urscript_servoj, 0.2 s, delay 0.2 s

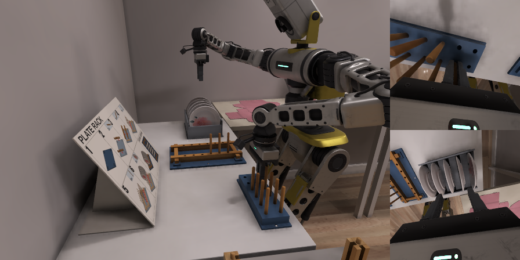R joints 109 70 -86 109 -76 108 46, 381 -330 282, 0 0 -100, -9 -100 0, 58. L joints 76 73 -98 128 -107 76 53, 318 278 43, 0 0 -100, -8 -100 0, 8. Torso joints 402. Base. Camera 627 855 447, -16 -92 -35, -98 19 -3
servoj([1.9028, 1.2229, -1.5029, 1.9017, -1.3320, 1.8875, 0.8088]) # right
rq_move(120) # right
servoj([1.3210, 1.2755, -1.7049, 2.2357, -1.8662, 1.3278, 0.9217]) # left
rq_move(236) # left
set_torso([0.402])
set_base([0.000, 0.000, 0.0000])

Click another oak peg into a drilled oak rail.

servoj([1.9023, 1.2228, -1.5034, 1.9010, -1.3325, 1.8869, 0.8080]) # right
servoj([1.3669, 1.2799, -1.6604, 2.2609, -1.8014, 1.3919, 0.9244]) # left
rq_move(255) # left
